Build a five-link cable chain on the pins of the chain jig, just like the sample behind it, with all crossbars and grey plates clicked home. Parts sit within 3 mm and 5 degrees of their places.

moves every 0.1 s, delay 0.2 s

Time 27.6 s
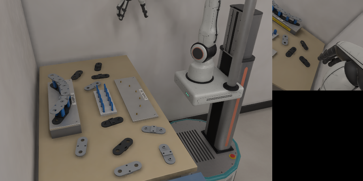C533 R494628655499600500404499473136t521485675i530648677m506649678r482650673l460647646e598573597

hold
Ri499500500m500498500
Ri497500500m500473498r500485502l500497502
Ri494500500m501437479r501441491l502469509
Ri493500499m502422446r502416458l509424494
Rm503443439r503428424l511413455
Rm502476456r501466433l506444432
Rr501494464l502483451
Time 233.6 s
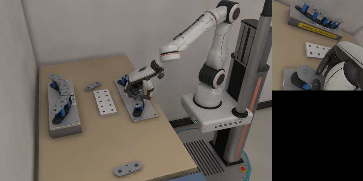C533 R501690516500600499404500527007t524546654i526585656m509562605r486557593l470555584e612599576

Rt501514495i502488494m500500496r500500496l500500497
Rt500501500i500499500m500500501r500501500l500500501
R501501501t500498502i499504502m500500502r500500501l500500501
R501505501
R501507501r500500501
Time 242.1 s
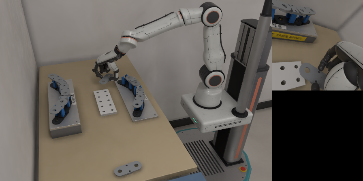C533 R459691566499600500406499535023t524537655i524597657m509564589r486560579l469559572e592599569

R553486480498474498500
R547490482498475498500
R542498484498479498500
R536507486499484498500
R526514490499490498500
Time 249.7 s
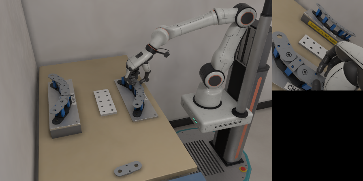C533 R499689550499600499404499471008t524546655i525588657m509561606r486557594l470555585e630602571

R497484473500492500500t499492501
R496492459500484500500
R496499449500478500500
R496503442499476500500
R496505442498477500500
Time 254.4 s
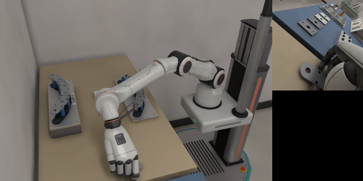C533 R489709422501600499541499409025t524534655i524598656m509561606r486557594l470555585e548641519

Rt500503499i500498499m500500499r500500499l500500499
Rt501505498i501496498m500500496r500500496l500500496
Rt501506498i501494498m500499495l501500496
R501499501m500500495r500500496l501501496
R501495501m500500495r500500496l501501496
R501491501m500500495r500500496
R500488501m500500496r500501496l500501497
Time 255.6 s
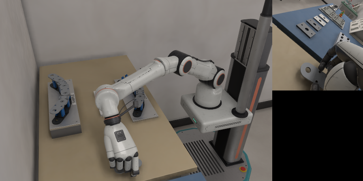C533 R489705422501600499541499409022t524536654i524597655m509561594r486558584l470558575e548641519

R500497501
R500491503
R500484506i501495499m500502499r499502498l500501499
R500477515
R499475526500502500500
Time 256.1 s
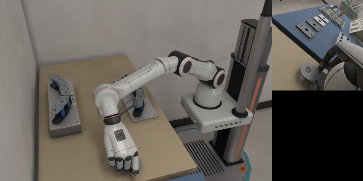C533 R489704422501600499541499409022t524536654i524597655m509562590r486560581l469559573e548641519

R499478536500507500500
R499484542500511500500
R498488549500512500500
R498491555501512500500
R498492558501512500500
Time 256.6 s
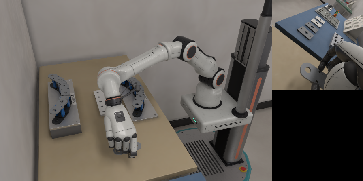C533 R488693437500600499532499405023t524536654i524597656m509564589r485561579l468560572e554625531

R498492559501512499500
R497493560501512499500
R497494559501512500500
R497493560501512500500
R497493559502511499500
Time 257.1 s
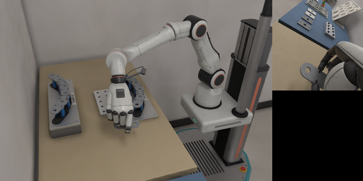C533 R486690468500600498509498400023t524536654i524597656m509564589r485561579l468560572e568608550

R497493559502511499500
R497493559502512500500
R496493560502512500500
R497493558501511499500
R496494560501512499500
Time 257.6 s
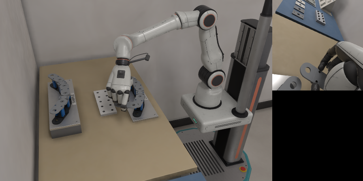C533 R485687501500600498485498401023t524536654i524597656m509564589r485561579l468560572e582601564

R496494560502512500500
R496493560502512499500
R497493559502512499500
R497494559502512499500
R496494559502512500500
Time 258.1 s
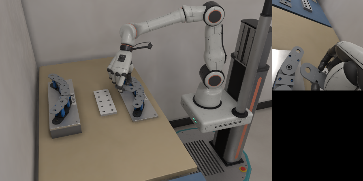C533 R483683534500600497462497407023t524536654i524597656m509564589r485561579l468560572e592599570

R496496560502513500500
R496499558502514499500
R497506551502512499500
R497514540502507500500
R498519527502503500500
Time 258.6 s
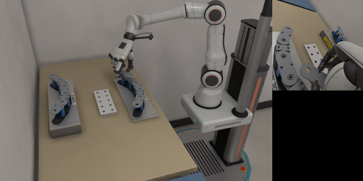C533 R481682566500600498440498420023t524536654i524597656m509564589r485561579l468560572e595599572

R499519514
R499513504501500500500
hold
hold
hold
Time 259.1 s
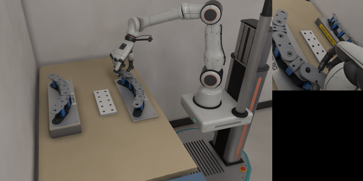C533 R480690579500600499435499424023t524536654i524597656m509564589r485561579l468560572e592599575

hold
hold
R501500499
hold
hold
hold
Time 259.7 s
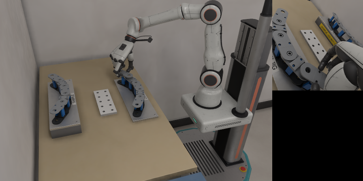C533 R480691579500600499435499424023t524536654i524597656m509564589r485561579l468560572e592599574

R501501501
R502503501499501501500
R502504500
R501503500
R500503500
R501503500
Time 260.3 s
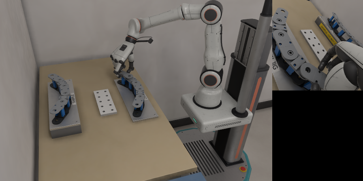C533 R481692579499600498434498425023t524536654i524597656m509564589r485561579l468560572e592599574

R501502500
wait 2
Rt500503499i500497499
Rt499500500i500499500
Rt500499500i500501500
Rt500498500i500502500
Rt500498500i500503500
Rt500497500i500503501
Rt499497502i499503502
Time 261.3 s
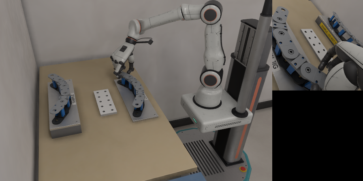C533 R481693579499600499434498425026t524535654i524599656m509564589r485561579l468560572e592599575

Rm500498506r500498505l501498505
Rm500497510l500499505
Rm500498512r500497510l502496506
Rm500500509l501498506
Rm500501506r500500505l501500504
R500497500m500501504r500500503l500501504
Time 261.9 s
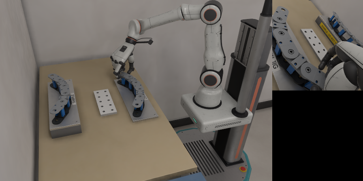C533 R481693579499600498434498425029t523531656i523602658m509561600r485558587l469557578e592599575

R500494500r500500503l500500502
R500492500
R499491500r500499502l501499501
R499493500501500500500l501499501
R500496500l501499501
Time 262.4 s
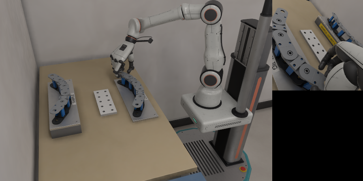C533 R480691579499600499434498425030t523531656i523602658m509562605r485558593l469556583e592599574

Rl501500501
hold
Rt501505498i501495498
Rt502511498i502489498
Rt501511499i501489499
Rt501509500i501489500
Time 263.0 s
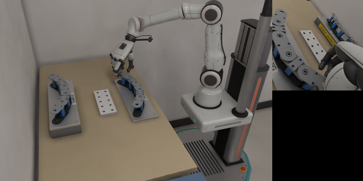C533 R480690579499600499434499425029t523532656i523601658m509562605r486557594l470556584e592599574

Rt500508500i500495500
Ri501495500
Rt500499498i501495498m499500499r500501499l500500499
Rt500496500i500498500m499500500r500501500l500500501
Rt500501500i500499500
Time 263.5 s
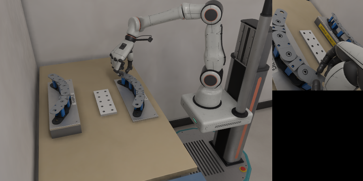C533 R480690579499600499434499425007t524547655i525588657m509562605r486557594l470556584e592599574

Rt501505499i501495499m500500499r500500499l500500499
Rt501514495i502487494m500500496r500500496l501500496
Rt500502500i500499500m500500501r500499500l501500500
R501501500t499498502i499505502r500500502
R501505500
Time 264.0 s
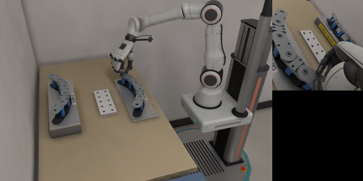C533 R480690579499600499434499425000t525550653i526580654m509562603r486557592l470556583e592599574

R501507500l500500501
R502507500
R502510500
R502513500i499502502
R503514500
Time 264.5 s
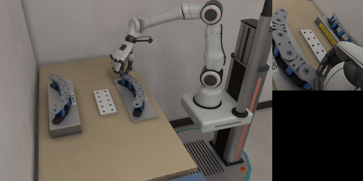C533 R480691579499600499434499425003t524549654i526584655m509562605r486557594l470556585e592599574

Ri499502503
R502509500t501496503i499505504
R501504500
R501499500t501495503i499506505m499500500
R500493500
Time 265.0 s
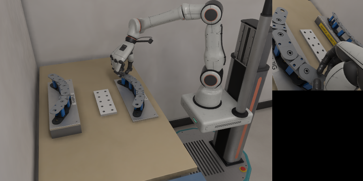C533 R480692579499600499434498425003t524549653i526584655m509562605r486557594l470556585e592599574

R499492500t500496502i499506504
R500495500t500500499i500501500
Rt500502499i501498498
Ri501497497
hold
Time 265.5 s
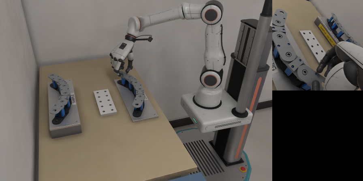C533 R480689579499600499434499425011t525544656i525590659m508562605r486557594l470556585e592599574

R500496500i499498499m501500500
R500489500
R500480501t499493500i498506500
R500471503t498487501i498512500
R500464510t497483506i497516506
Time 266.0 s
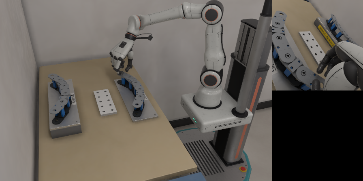C533 R480686579499600499434499425007t525546655i525587657m509562605r486557594l470556585e593599574

R499460521500500499500t495485514i497517516
R498463532t499487518i499509516
R497470541t500493513
R496477543500499498500t501496507i500503505
R497482539t500496502
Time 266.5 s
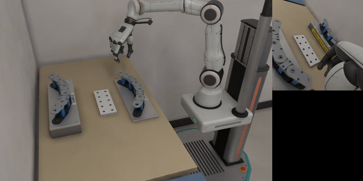C533 R479667590499600499434499425041t521523672i522609673m509562605r486557594l470556585e593599575

R498487530t500498501
R499491521t501502499
R499495512t500501500
R500498505
hold
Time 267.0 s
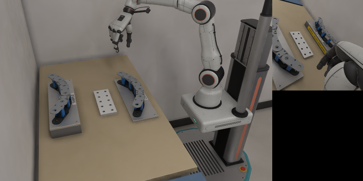C533 R478658606500600499435499424045t522521675i521612677m509562605r486557594l470556585e584601582

hold
hold
hold
hold
hold
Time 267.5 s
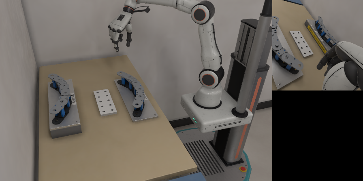C533 R478658607500600500435500424046t521521676i521612677m509562605r486557594l470556585e583602583

hold
hold
hold
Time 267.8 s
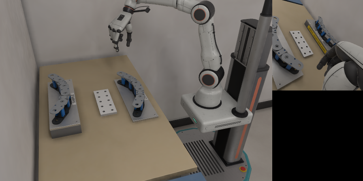C533 R478658607500600500435500424046t521521676i521612677m509562605r486557594l470556585e583602583

hold
hold
hold
hold
hold
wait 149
done
